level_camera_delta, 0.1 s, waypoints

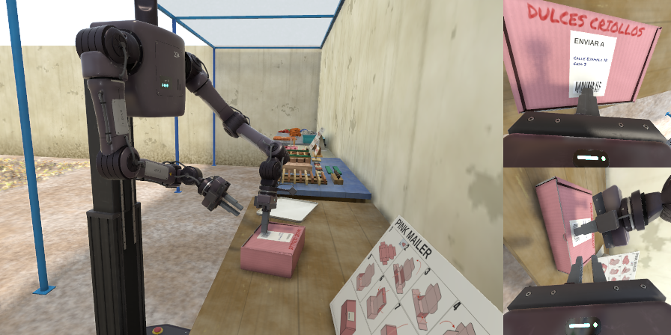R -40 356 1040, 82 50 -28, 48 -87 -15, 16. L 55 428 1051, -9 97 -24, -30 -26 -92, 0. Base. Camera 520, 0 19 98, 100 -2 0

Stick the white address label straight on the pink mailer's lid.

R486487473500500500538 L497452512500500500540 B501501500
